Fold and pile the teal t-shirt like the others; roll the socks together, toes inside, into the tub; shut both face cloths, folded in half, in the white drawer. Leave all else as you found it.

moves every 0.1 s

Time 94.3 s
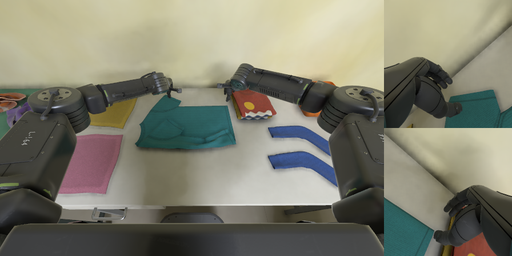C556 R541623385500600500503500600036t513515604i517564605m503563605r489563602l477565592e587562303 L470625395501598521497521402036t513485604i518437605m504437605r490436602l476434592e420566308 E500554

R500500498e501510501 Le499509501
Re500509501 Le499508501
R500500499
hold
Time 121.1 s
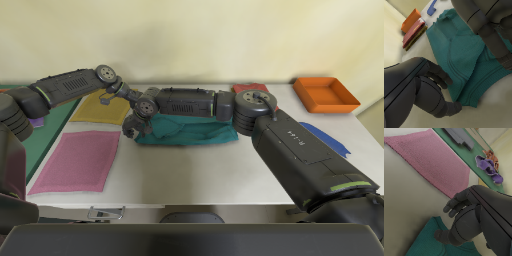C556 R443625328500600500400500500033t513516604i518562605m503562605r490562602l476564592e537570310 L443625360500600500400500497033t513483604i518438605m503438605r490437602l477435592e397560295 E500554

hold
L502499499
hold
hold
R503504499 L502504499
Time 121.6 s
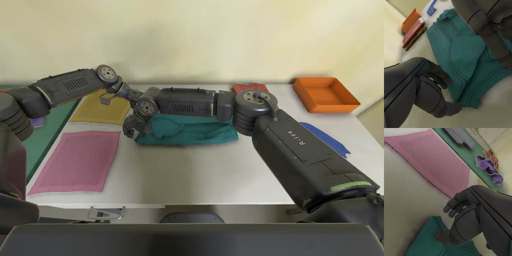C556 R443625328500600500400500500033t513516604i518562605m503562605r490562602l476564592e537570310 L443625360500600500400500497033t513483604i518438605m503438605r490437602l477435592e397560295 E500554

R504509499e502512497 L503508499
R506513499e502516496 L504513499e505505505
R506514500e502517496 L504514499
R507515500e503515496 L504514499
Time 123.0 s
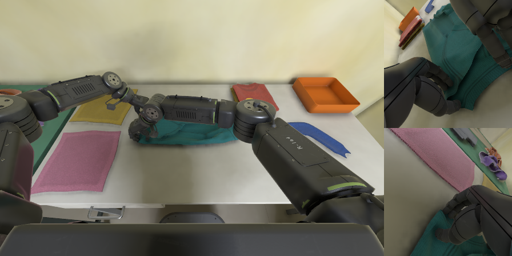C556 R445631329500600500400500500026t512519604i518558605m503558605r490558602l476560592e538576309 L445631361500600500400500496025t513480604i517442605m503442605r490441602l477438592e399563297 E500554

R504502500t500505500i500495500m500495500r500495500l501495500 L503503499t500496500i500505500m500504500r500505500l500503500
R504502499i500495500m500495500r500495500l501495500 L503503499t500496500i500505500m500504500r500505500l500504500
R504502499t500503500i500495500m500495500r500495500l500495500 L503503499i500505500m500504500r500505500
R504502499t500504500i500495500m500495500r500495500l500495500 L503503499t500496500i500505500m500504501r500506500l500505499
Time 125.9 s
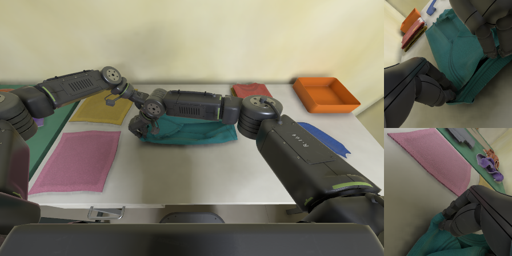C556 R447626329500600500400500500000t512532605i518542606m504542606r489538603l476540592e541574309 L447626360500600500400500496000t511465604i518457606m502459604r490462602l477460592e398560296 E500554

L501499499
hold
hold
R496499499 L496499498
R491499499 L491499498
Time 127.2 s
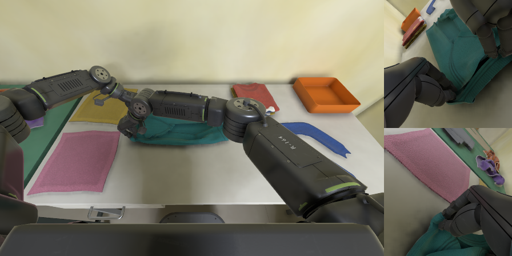C556 R437626329500600499400500500000t512532605i518542606m504542606r489538603l476540592e531574307 L436626360500600500400500497000t511465604i518457606m502459604r490462602l477460592e395560294 E500554

R491499499 L491499499
L495499499
R499499499
hold
hold
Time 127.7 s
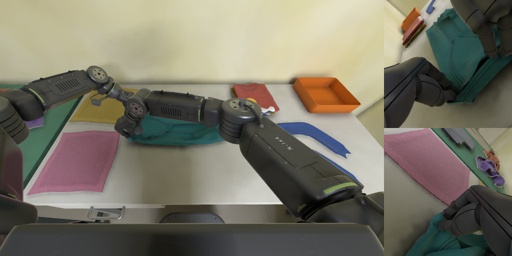C556 R435626329500600500400500500000t512532605i518542606m504542606r489538603l476540592e528574306 L434626360500600500400500496000t511465604i518457606m502459604r490462602l477460592e395560293 E500554

R503495499 L503495499
R505491499 L505491499
R507486499 L507486499
R508484499e507490505 L508484499
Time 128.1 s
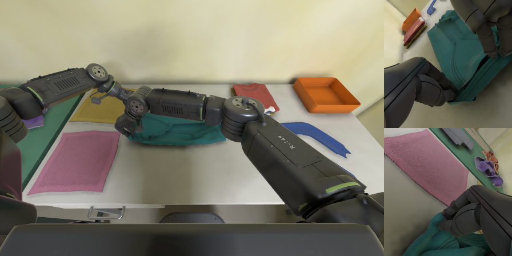C556 R436623329500600500400500500000t512532605i518542606m504542606r489538603l476540592e530573307 L436623360500600500400500496000t511464604i518457606m502459604r490462602l477460592e395559293 E500554

R509483499 L509483499
R510482499 L510481499
R511480499 L511480499
R512479499 L512479499
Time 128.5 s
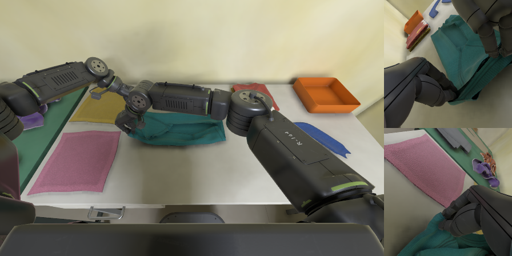C556 R439617329500600500400500500000t512532605i518542606m504542606r489538603l476540592e533569309 L439618360500600500400500497000t511464604i518457606m502459604r490462602l477460592e394557293 E500554

R514478499 L514478499e503488504
R516478499 L516477499
R518478499 L518478499
R520478499 L520478499
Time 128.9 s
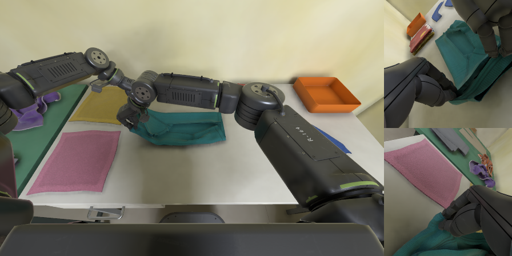C556 R444610329500600500400500500000t512532605i518542606m504542606r489538603l476540592e538566311 L444610360500600500400500497000t511464604i518457606m502459604r490462602l477460592e395552294 E500554

R523478499e520487505 L522479499
R525479499 L524479499
R527480499 L527479499
R529481498 L529481498
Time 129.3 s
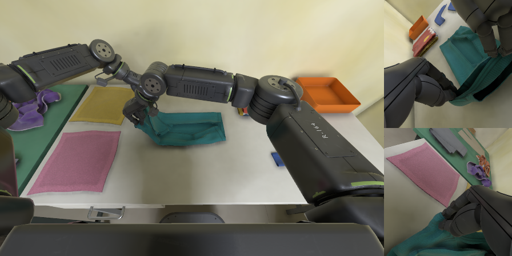C556 R451604329500600501400500500000t512532605i518542606m504542606r489538603l476540592e546562312 L450605360500600500400500497000t511464604i518457606m502459604r490462602l477460592e397549296 E500554

R530482499 L531482499
R532483499 L532483499
R534485499 L534484499e516491511
R535486499 L535486499e517491511
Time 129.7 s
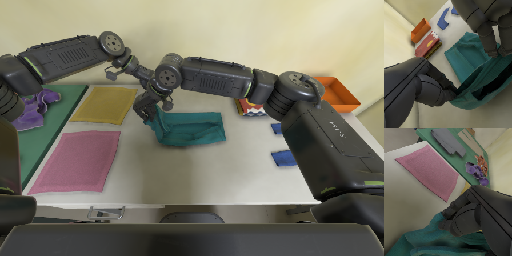C556 R462598329500600501400500500000t512532605i518542606m504542606r489538603l476540592e556560312 L461599360500600500400500497000t511464604i518457606m502459604r490462602l477460592e401547298 E500554

R536488499 L536488498e518491511
R536490499 L537490498
R537493499 L537492499
R537495499 L537495499
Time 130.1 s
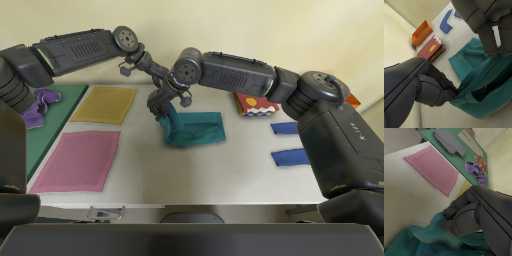C556 R474595329500600501400500500000t512532605i518542606m504542606r489538603l476540592e567559311 L473595360500600500400500497000t511464604i518457606m502459604r490462602l477460592e406544302 E500554

R538498498e533499491 L537498499
R538500499 L537500498
R537503499 L537503499
R536506499 L537506498e525501511
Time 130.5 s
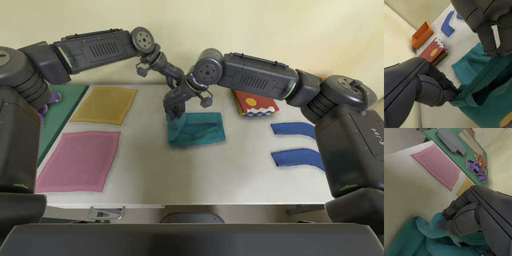C556 R486596329500600501400500500000t512532605i518542606m504542606r489538603l476540592e578559308 L485596360499600500400499497000t511464604i518457606m502459604r490462602l477460592e413544306 E500554

R536509499 L536508499e526504511
R535511499 L535510499e526505510
R534512499 L534512499e528507511
R533513499 L533514498e527506509
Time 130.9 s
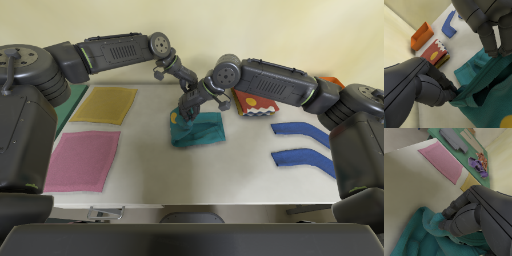C556 R497599329500600500400500500000t512532605i518542606m504542606r489538603l476540592e587561303 L497600360499600500400499497000t511464604i518457606m502459604r490462602l477460592e421544309 E500554

R531515499 L532515498
R530517499 L530516499
R528517499 L528517499
R527518499 L526518499
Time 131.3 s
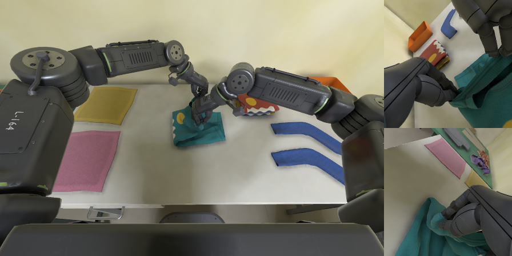C556 R506604329500600500400500500000t512532605i518542606m504542606r489538603l476540592e595564297 L505604360499600500400499497000t511464604i518457606m502459604r490462602l477460592e430547311 E500554

R525518499 L524519498
R523519499 L523519499
R520519499e511505489 L521519499
R519520499e511504489 L519519499
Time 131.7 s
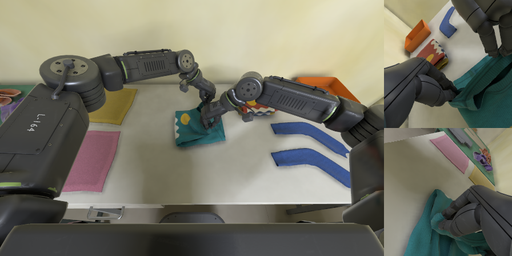C556 R514611329500600500400500500000t512532605i518542606m504542606r489538603l476540592e600567292 L514612360500600500400500497000t511464604i518457606m502459604r490462602l477460592e437551313 E500554

R517519499 L517519498
R515519499 L515518499
R514518499 L513518499
R512518499 L511517499
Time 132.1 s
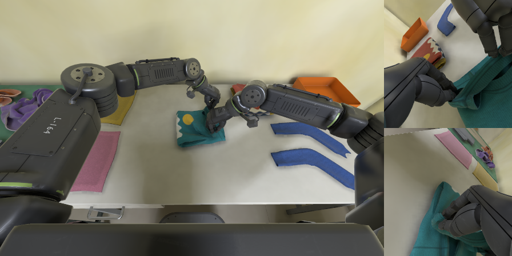C556 R520618329500600500400500500000t512532605i518542606m504542606r489538603l476540592e603569289 L519618360500600500400500497000t511464604i518457606m502459604r490462602l477460592e442556313 E500554

R510516499 L510516498
R509515499 L509515498
R508513499 L509513498
R507512499 L507511499
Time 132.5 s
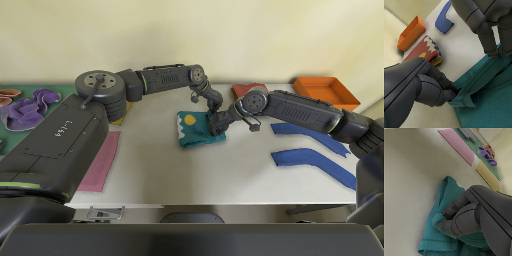C556 R523623329500600500400500500000t512532605i518542606m504542606r489538603l476540592e605571287 L522623360500600500400500497000t511464604i518457606m502459604r490462602l477460592e447560313 E500554

R505508499 L504507499
hold
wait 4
R499499499
R498499499 L498499499
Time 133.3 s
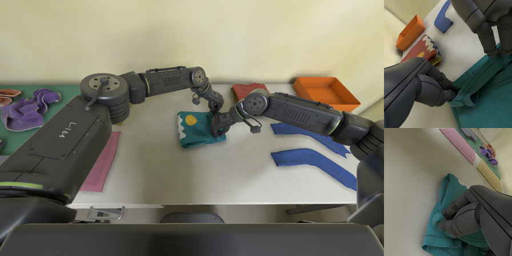C556 R524625329500600500400500500000t512532605i518542606m504542606r489538603l476540592e605571286 L523625360500600500400500497000t511464604i518457606m502459604r490462602l477460592e448561313 E500554

R497499499
hold
hold
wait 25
R498501497 L499501499
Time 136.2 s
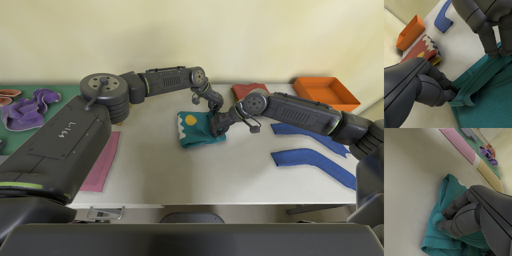C556 R524624329500600500400500500000t512532605i518542606m504542606r489538603l476540592e605571286 L523625360500600500400500497000t511464604i518457606m502459604r490462602l477460592e448561313 E500554

R496503496 L499503499e504501500
R495504495 L499504499
R495504495 L500504500
hold
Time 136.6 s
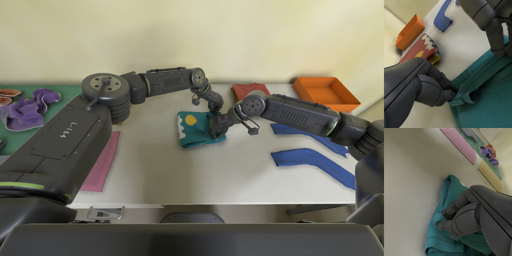C556 R522626327500600500400500500000t512532605i518542606m504542606r489538603l476540592e605572286 L523626360500600500400500497000t511464604i518457606m502459604r490462602l477460592e449561313 E500554

hold
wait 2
R500500499t505536479i497479489m500490494r500502500l500502500 L500499498t506467479i497520490m502507496r500498501l500498500
R502500499t503518491i499495497m499501497r499509501l498508501 L502499498t503485492i499506496m501497499r499490501l498491501
R503500499t501495499i499512500m499510499r498521502l499517501 L503499499t501509499i499488500m501488500r499482501l499483501
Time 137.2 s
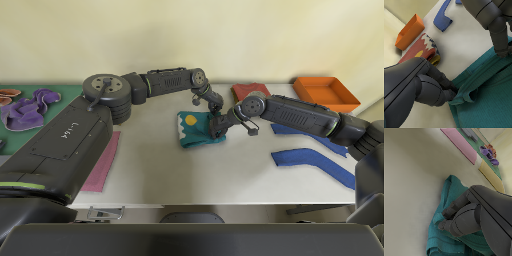C556 R522626327500600500400500500000t512532604i518543606m504543606r489540603l476542592e605572286 L524626360500600500400500497000t512464604i519457606m504457604r489460603l476458592e449562313 E500554

R503499499t500486500i499517500m499515500r500518500l501521500 L504499499t501518501i500483500m500484501r500482500l500482500
R503499499t500482501i499519499m500515500 L504499499t501522501i499482499m500484501
R503499499t500486501i500512499m500512500r501507498 L504499499t500515501r501492499
R504499499t500495500i500504500m500505500 L503499499t500505500i500496500m500496500l501495499
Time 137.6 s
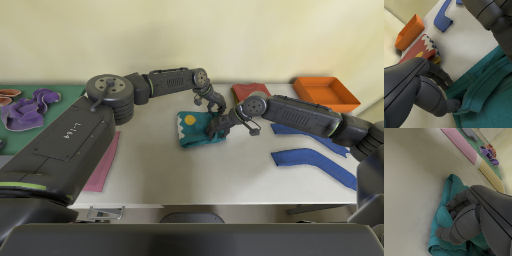C556 R523626327500600500400500500026t512520604i517559605m503558605r489557603l477562592e606572286 L525626360500600500400500497027t513480604i518441605m503441605r489443603l476441592e451562312 E500554

R504499499 L503499499
R504499499t500501500 L503499498
R503500499 L503499498i500501500l500499500
hold
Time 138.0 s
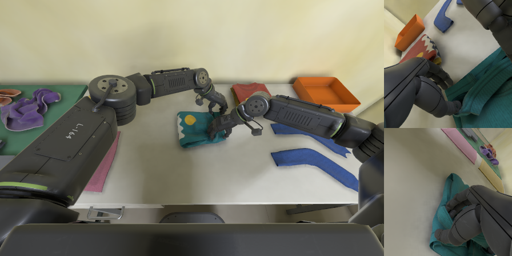C556 R525626327500600500400500500031t513518604i518561605m503561605r489561602l477563592e606572285 L526626360500600500400500496031t513482604i518439605m503439605r490439602l477437591e452562312 E500554

L501499499
hold
hold
hold
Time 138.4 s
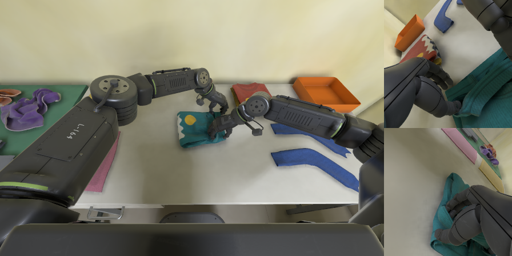C556 R525626327500600500400500500030t513518604i518561605m503561605r489561602l477563592e607572285 L527626360500600500400500497031t513482604i518439605m503439605r490439602l477437592e453562312 E500554

R499494499 L498495499
R499489499 L498490499
R498485499 L496486499
R496485499 L495485498
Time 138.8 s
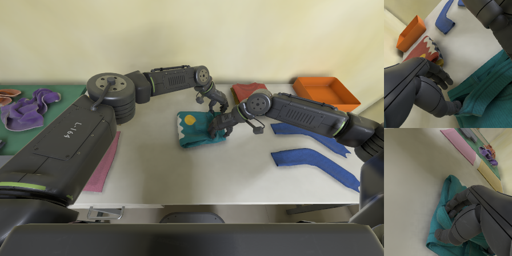C556 R525623327500600500400500500030t513518604i518561605m503561605r489561602l477563592e607571285 L526623361500600500400500496031t513482604i518439605m503439605r490439602l477437592e452561312 E500554

R493486499 L492486497
R490488499 L489488497
R486491500 L486491496
R483493500 L484493495
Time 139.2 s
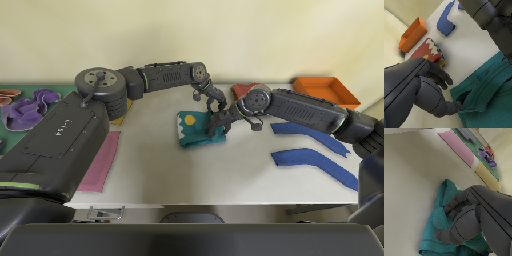C556 R522619327500600500400500500030t513518604i518561605m503561605r489561602l477563592e606570286 L523620360500600500400500496031t513482604i518439605m503439605r490439602l477437592e448558313 E500554

R482495500e489498512 L483495495e483493500
R484496500 L484496496e484494499
R488498500 L488498497e491496500
hold
